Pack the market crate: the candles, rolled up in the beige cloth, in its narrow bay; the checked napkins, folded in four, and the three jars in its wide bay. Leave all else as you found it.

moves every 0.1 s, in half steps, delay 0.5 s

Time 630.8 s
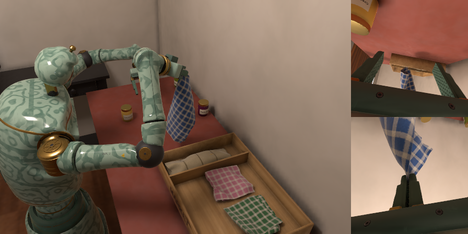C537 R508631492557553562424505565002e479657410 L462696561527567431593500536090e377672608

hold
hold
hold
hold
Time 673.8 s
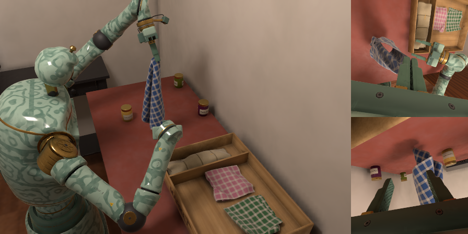C537 R489690479492558581401500490060e465699382 L482631516528589464520458411002e417627563

L502502499499500505500e520520479
Le511510487
hold
hold
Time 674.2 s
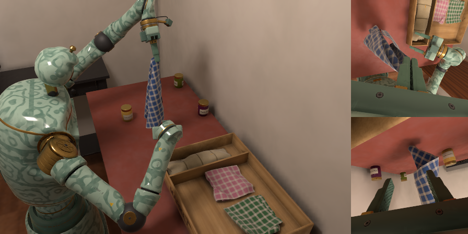C537 R489690479492558581401500490060e464699382 L481631515519589458523455414002e420628559

hold
hold
hold
hold
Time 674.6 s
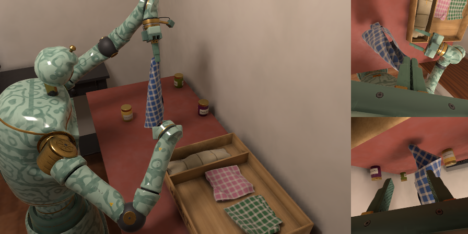C537 R489690479492558581401500490060e464699382 L482631515515589457524455414002e424632555

hold
L498498501498500501500
hold
hold
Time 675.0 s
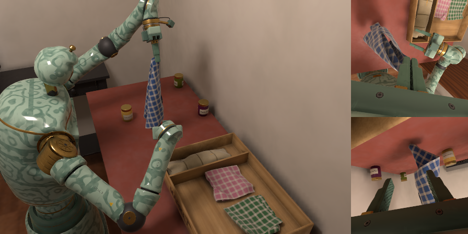C537 R489690479492558581401500490060e464699382 L482631515515589457524455414002e424632555

hold
hold
hold
hold
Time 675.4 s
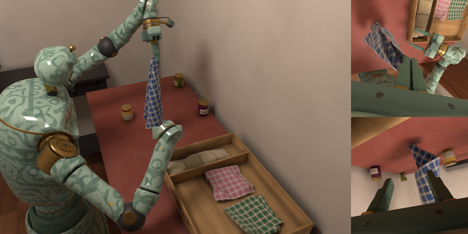C537 R489690479492558581401500490060e464699382 L482631515514589456524454415002e424632555

hold
hold
hold
hold
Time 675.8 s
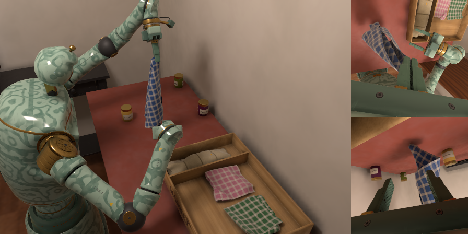C537 R489690479492558581401500490060e464699382 L482631515514589456524454415002e424632555

hold
hold
hold
hold
hold
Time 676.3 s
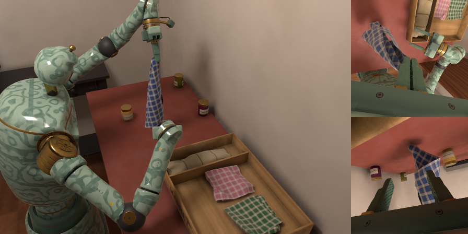C537 R489690479492558581401500490060e464699382 L482631515514589456524454415002e424632555

hold
hold
R499498498500498500500 L499498498
R501496495
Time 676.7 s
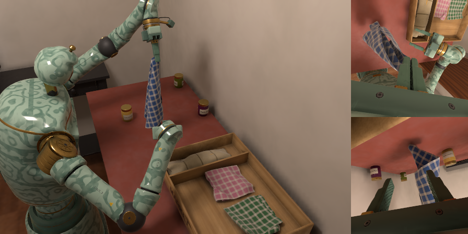C537 R489690479492558581401500490060e464699382 L482631515514589456524454415002e424632555

R501496495 L499498498
R501496495500498500500 L499498498499500498500e496496505
R501496495
R501496495500498500500 L499498498499498498500
R500496493
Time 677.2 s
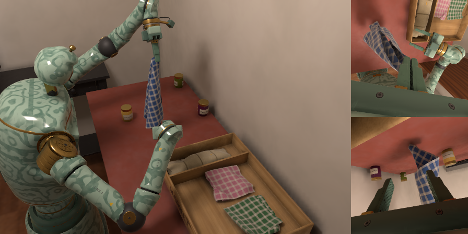C537 R489690479491558581401500489060e464699382 L482631515514589456524454415002e424632555

R500496493500498500500
R503496494 L497498499
R503496494500498500500
R501496495500498500500 L499498498498498501500
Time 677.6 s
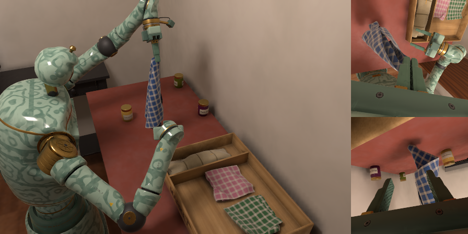C537 R490690478490558581401500488060e465698382 L482631515515589456524454415002e424632556

R501496495500498500500
R501496495500498500500 L499498498
R501496495500498500500 L499498498
R500496493500498500500
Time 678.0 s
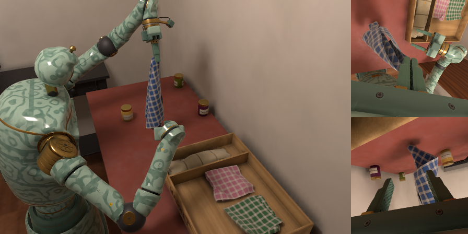C537 R491689477489558581401500487060e465698381 L482631514515588456524453415002e423632556

R500496493500498500500 L499498498499500498500
R501496495 L499498498
R501496495500498500500
R501496495 L497498499
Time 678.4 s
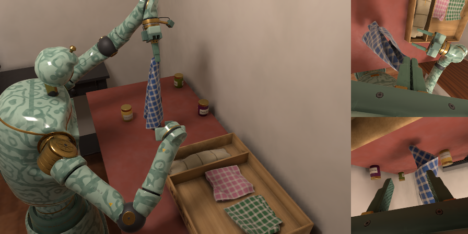C537 R491688475488558581401500485060e465697381 L482631514515588456525453415002e424632556

R501496495500498500500 L498496497
R501496495 L499496498498498501500
R503496494500498500500 L499498498
R503496494500498500500
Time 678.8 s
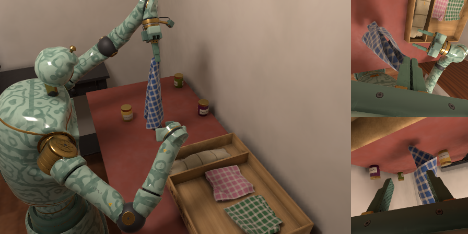C537 R492688474487557581401500484060e465697380 L482631514516588455525453416002e424632556

R501498495500498500500 L497498499499500498500
R500496493
R501496495500498500500 L498496497
L499494491497496499500
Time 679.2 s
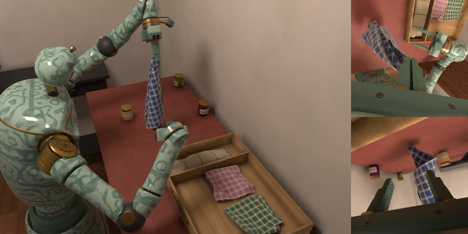C537 R492687473486557581401500483060e465696380 L482630514516588455526452416002e424631556

R499498498 L501492486495492499500
L500490484492488498500
L500488484490488499500
L502490483491486501500
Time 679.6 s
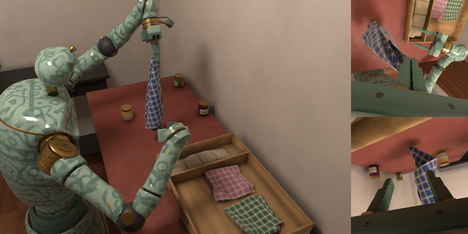C537 R493687472485557580402500482060e465695379 L482630514516588455526452416002e424632556

L502490483490484503500
L502490483490480503500
L500488484489478504500
L500490484488476507500e504502500
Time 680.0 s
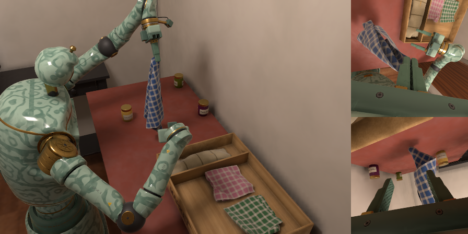C537 R493686471484557580402500481060e465695379 L482629511520586452530448420002e424633557

L501490486487474510500
L499494491487470514500
L498496497490468518500
L497498499490466522500
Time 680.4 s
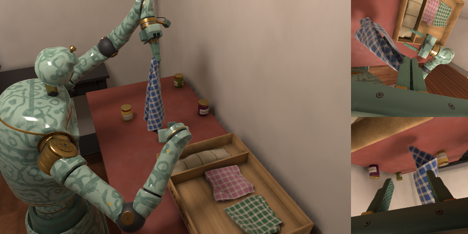C537 R493686471484557580402500481060e465695379 L483627507524583450541444428002e424633557

L497500499489464525500
L497500499487460526500
L497498499486458527500
L498498501485454530500
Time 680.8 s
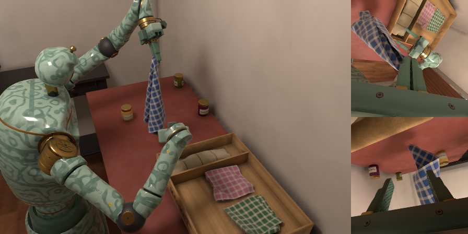C537 R493686471484557580402500481060e465695379 L483626505528581448559443443002e423633558

L498498501484454532500
L498498501484452532500
L497498499484450532500
L497498499484448532500e500502500
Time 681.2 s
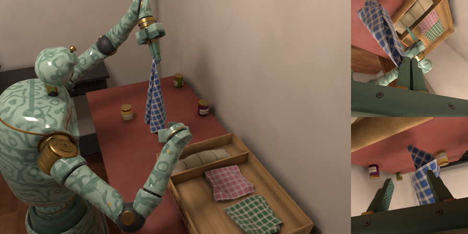C537 R493686471484557580402500481060e465695379 L483626505527581449581452467002e422630558

L497498499482448533500
L500500500482448533500e505504497
L500500500483448535500
L499500498483450535500e503504494
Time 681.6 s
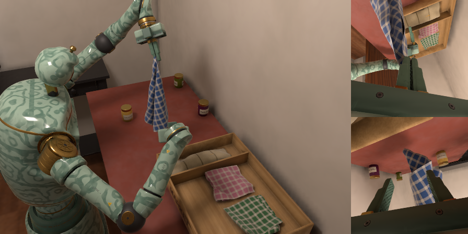C537 R493686471484557580402500481060e465695379 L483626505526582449596470502002e420627558

L497498499482450533500
L497498499484450532500e502506499
L498498501485452530500
L497500499485454530500e503506501
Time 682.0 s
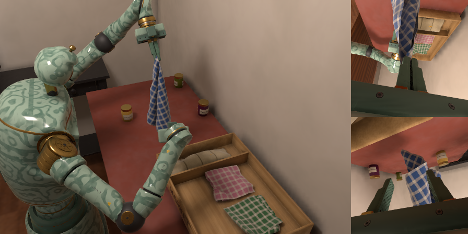C537 R493686471484557580402500481060e464695379 L483625505526582449592496540002e420628558

L498500501485456530500
L498500501487458529500
L497498499487460526500e502504499
L497496499488464523500
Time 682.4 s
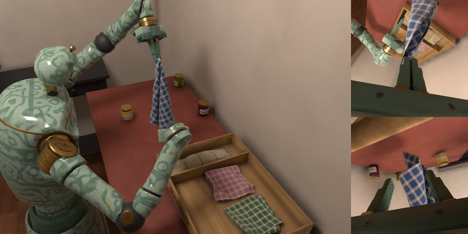C537 R493686471484557580402500481060e464695379 L483625505525582449573519566002e421628557

L500498500491468519500
L499498498494480513500
hold
hold
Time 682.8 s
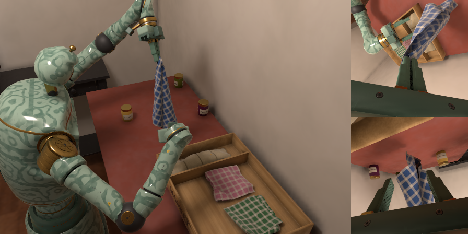C537 R493686471484557580402500481060e465695379 L483626505524582448539541583002e421628557

hold
hold
L498498501497488506500e503506501
L498498501494478513500
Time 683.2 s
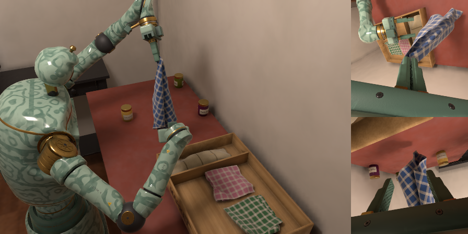C537 R493686471484557580402500481060e465695379 L483625505524582448518549585002e421628557

L500500500493476516500e503508498
L499500498492480514500
L499500498493482511500
L497498499494484510500
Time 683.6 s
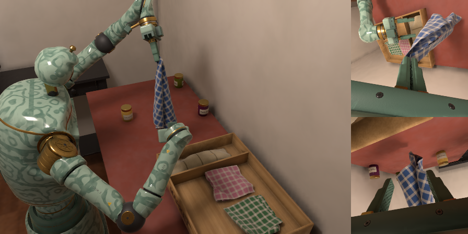C537 R493686471484557580402500481060e465695379 L483625505524582448517549585002e421628557

L496496500496486509500
L498498501495488507500
L500500500497490506500
L500500500499492505500e504504495
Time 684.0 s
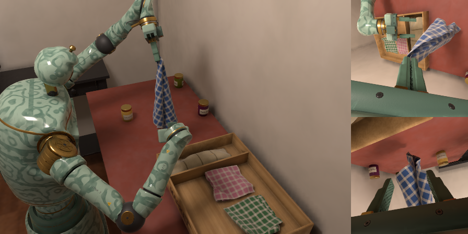C537 R493687471484557580402499481060e465695379 L483626505524582447498555584002e421629557

L497498499498494504500
L497498499498494504500
hold
hold
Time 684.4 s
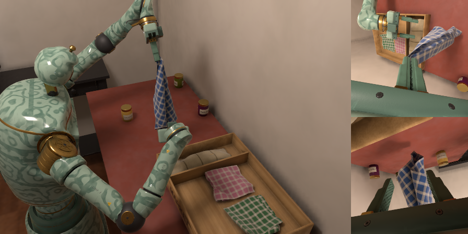C537 R493686471484557580402500481060e465695379 L483626505524581447487557581002e421628558

hold
hold
hold
hold
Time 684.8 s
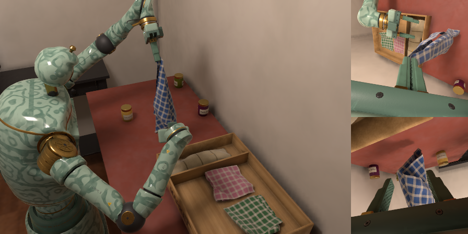C537 R493686471484557580402500481060e465695379 L483625505524581447481557580002e421629557

hold
hold
hold
hold
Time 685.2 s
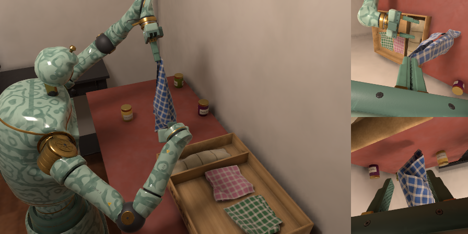C537 R493686471484557580402500481060e465695379 L483625505524581447481557580002e421629557

hold
hold
hold
hold
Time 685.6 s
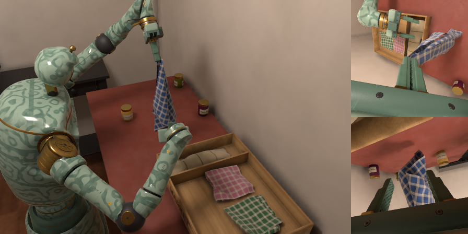C537 R493686471484557580402500481060e465695379 L483625505524581447481557580002e421629557

hold
hold
hold
hold
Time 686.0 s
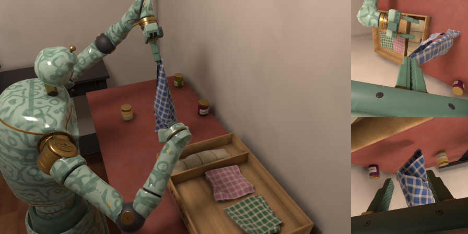C537 R493686471484557580402500481060e465695379 L483625505524581447481557580002e421629557

hold
hold
hold
hold
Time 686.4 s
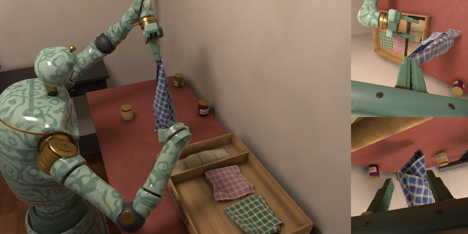C537 R493686471484557580402500481060e465695379 L483625505524581447481557580002e421629557

hold
hold
hold
hold
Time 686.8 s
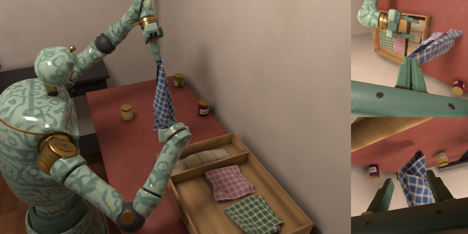C537 R493686471484557580402500481060e465695379 L483625505524581447481557580002e421629557

hold
L497500499492500507500
L495502496485502511500e510516501
L494502497481504516500
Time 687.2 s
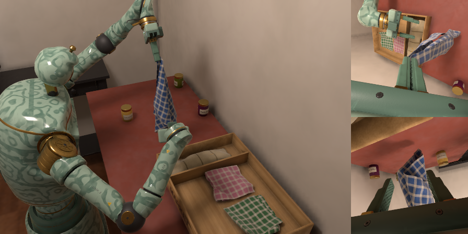C537 R493686471484557580402500481060e465695379 L483625505524581447481557580002e421629557

L494502497482504517500e517520490
L494502497483502522500e517522485
L494502494485500522500e523524475
L495500496490496518500
L499502498496492514500
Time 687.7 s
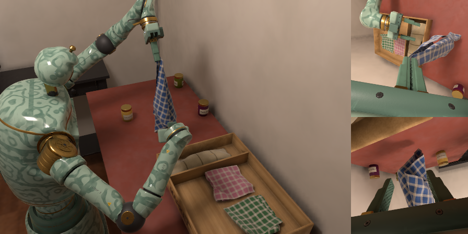C537 R493686471484557580402500481060e465695379 L482626504519579442479561576002e423631557

L498498501497490511500
L497498499497488511500
L497498499498486513500
L500498500499484514500e501502497
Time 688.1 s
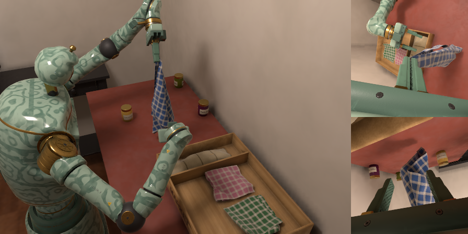C537 R493686471484557580402500481060e465695379 L481626504507573433470566569002e426635554

Re500504504 L497498499499484514500
L497500499498484513500
L498500501498486513500
L500498500498488513500
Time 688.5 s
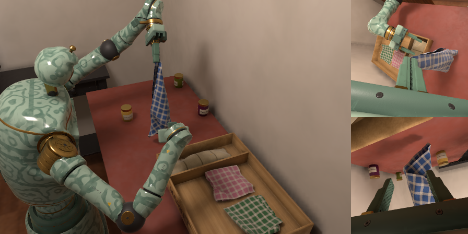C537 R493686471484557580402500481060e465695379 L481627504506573432459564565002e426635554

L499498498497488511500
L497498499499488510500e501504502
L498498501500490507500
L497498499500494507500
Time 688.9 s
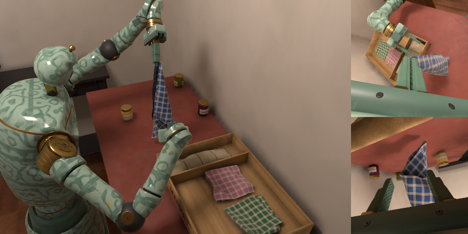C537 R493687471484557580402500481060e465695380 L481627504506573432447560560002e426635554

L499500498499494505500
L500500500500496504500
L498500501499496503500
L497498499
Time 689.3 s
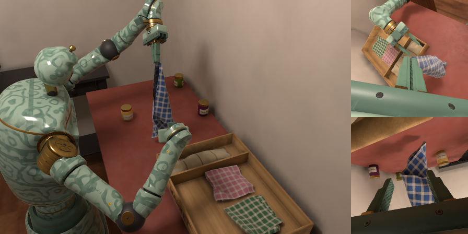C537 R493686471484557580402500481060e464695380 L481626504506573432437556553002e426635554

hold
hold
hold
hold
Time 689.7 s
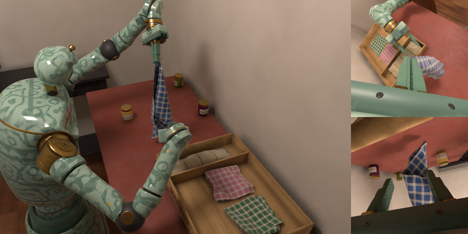C537 R493686471484557580402500481060e464695380 L481627504506573432433554551002e426635554

hold
hold
hold
hold
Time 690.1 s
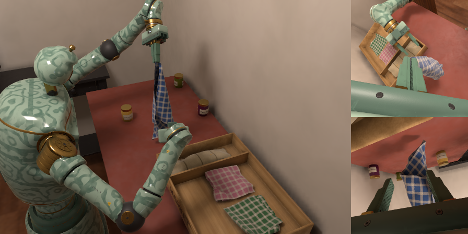C537 R493686471484557580402500481060e464695380 L481626504507572431432554550002e426635555

hold
hold
hold
hold
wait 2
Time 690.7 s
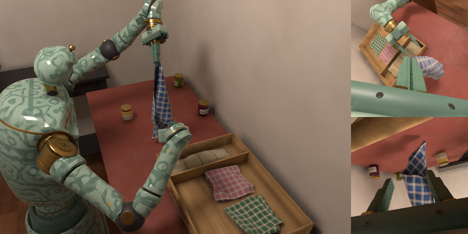C537 R493686471484557580402500481060e464695380 L481626504507572431432554550002e426635555

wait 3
R495496503500504500500
R491494505500508500500
R489494504500510500500
R489494504502510499500
R489492504502510499500
R487492505500512500500
R489492504500512500500
R489494504500510500500 L498498501501498502500
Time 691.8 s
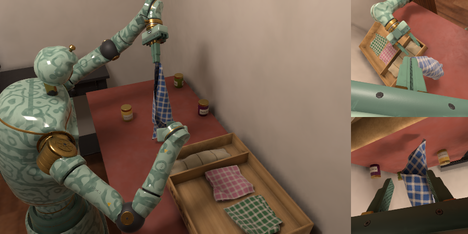C537 R492686472487557581401499485060e464695379 L481626504507572431432554550002e426635555

R489494504500510500500
R489492504500510500500
R487492505500510500500
R490494506499510498500
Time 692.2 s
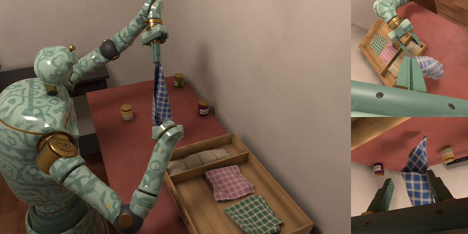C537 R489685473495557582400500494060e463696378 L481626504507572431432554550002e426635555

R490494506502510499500
R489492504502510499500
R489492504500510500500
R489492504500510500500
